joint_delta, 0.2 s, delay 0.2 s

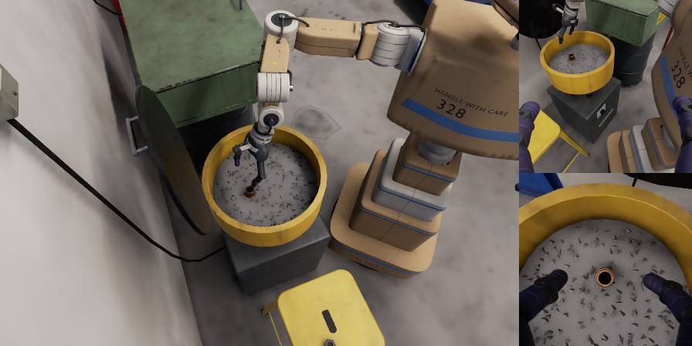R joints 114 75 -110 102 -76 -15 -125, 420 -543 925, 36 -21 -91, -51 -86 -1, 74, tips 0 -45 146, 0 45 147. L joints 117 51 -77 117 -40 44 -167, 299 68 1209, -13 -85 -52, -99 13 4, 126, tips 0 75 146, 0 -74 147. Torso joints 463. Camera 835 -267 1797, -43 -24 -87, -41 91 -5

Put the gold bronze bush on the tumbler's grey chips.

R522488516489460517502501t500499500i500501500
